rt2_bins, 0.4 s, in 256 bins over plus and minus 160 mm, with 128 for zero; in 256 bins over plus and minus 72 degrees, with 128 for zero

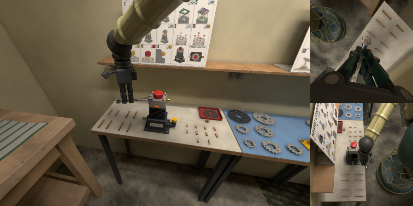R 591 136 217, -2 1 -100, 98 20 -1, 12. Camera 137 1 508, 82 2 -57, 2 -100 0

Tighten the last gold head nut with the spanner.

0 159 127 128 128 128 91 255
